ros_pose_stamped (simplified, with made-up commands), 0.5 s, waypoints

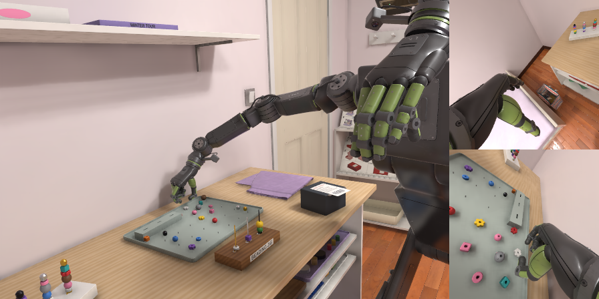R 426 -645 34, 4 1 -100, 99 14 4, 17, tips 17 24 106, 17 70 108, 7 44 74, -10 41 66, -21 39 59. L 509 227 403, 0 0 -100, -100 0 0, 96, tips 15 12 123, 21 -106 124, 4 -106 125, -13 -107 122, -28 -104 102. Base. Camera 933 502 511, -51 -83 -22, -84 53 -7
right_pose: {position: {x: 0.4264, y: -0.6454, z: 0.0343}, orientation: {x: 0.657, y: 0.753, z: 0.015, w: 0.012}}
right_gripper: {position: 0.0174}
right_thumb: {thumb_x: 0.0168, thumb_y: 0.0243, thumb_z: 0.1063}
right_index: {index_x: 0.0170, index_y: 0.0696, index_z: 0.1076}
right_middle: {middle_x: 0.0065, middle_y: 0.0438, middle_z: 0.0741}
right_ring: {ring_x: -0.0096, ring_y: 0.0406, ring_z: 0.0657}
right_little: {little_x: -0.0215, little_y: 0.0393, little_z: 0.0595}
left_pose: {position: {x: 0.5091, y: 0.2270, z: 0.4030}, orientation: {x: 0.707, y: -0.707, z: -0.001, w: 0.000}}
left_gripper: {position: 0.0960}
left_thumb: {thumb_x: 0.0150, thumb_y: 0.0120, thumb_z: 0.1231}
left_index: {index_x: 0.0211, index_y: -0.1056, index_z: 0.1242}
left_middle: {middle_x: 0.0040, middle_y: -0.1062, middle_z: 0.1253}
left_ring: {ring_x: -0.0126, ring_y: -0.1069, ring_z: 0.1215}
left_little: {little_x: -0.0282, little_y: -0.1044, little_z: 0.1022}
base: {forward: 0.0000, left: 0.0000, turn_left: 0.000}

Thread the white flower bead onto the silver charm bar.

right_pose: {position: {x: 0.4273, y: -0.6449, z: 0.0022}, orientation: {x: 0.657, y: 0.754, z: 0.015, w: 0.012}}
right_gripper: {position: 0.0179}
right_thumb: {thumb_x: 0.0167, thumb_y: 0.0242, thumb_z: 0.1063}
right_index: {index_x: 0.0172, index_y: 0.0693, index_z: 0.1068}
right_middle: {middle_x: 0.0065, middle_y: 0.0438, middle_z: 0.0735}
right_ring: {ring_x: -0.0096, ring_y: 0.0406, ring_z: 0.0658}
right_little: {little_x: -0.0207, little_y: 0.0391, little_z: 0.0594}
left_pose: {position: {x: 0.5089, y: 0.2272, z: 0.4030}, orientation: {x: 0.707, y: -0.707, z: 0.000, w: 0.000}}
